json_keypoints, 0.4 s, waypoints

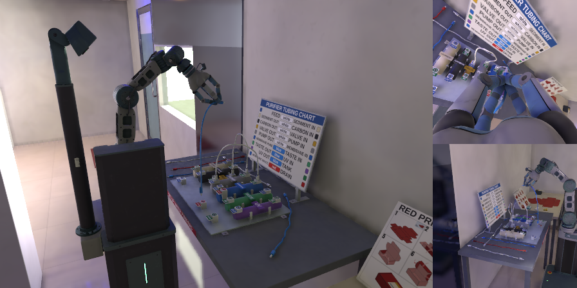R 124 -439 470, -19 -65 -74, -98 21 7, 4, tips 0 -9 158, 11 0 159, 0 14 158, -13 0 159. Base. Camera -1165 129 728, 87 -38 -32, -41 -91 -2
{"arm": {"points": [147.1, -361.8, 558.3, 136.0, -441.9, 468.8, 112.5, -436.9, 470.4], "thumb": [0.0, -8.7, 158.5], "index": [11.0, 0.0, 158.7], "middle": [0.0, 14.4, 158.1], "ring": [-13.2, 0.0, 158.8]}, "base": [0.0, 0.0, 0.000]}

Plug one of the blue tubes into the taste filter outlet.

{"arm": {"points": [147.9, -362.0, 558.3, 134.7, -441.4, 468.7, 115.2, -437.2, 470.1], "thumb": [0.0, -0.6, 154.5], "index": [0.7, 0.0, 153.4], "middle": [0.0, 5.2, 153.8], "ring": [-1.9, 0.0, 153.4]}, "base": [-109.9, 0.0, 0.000]}
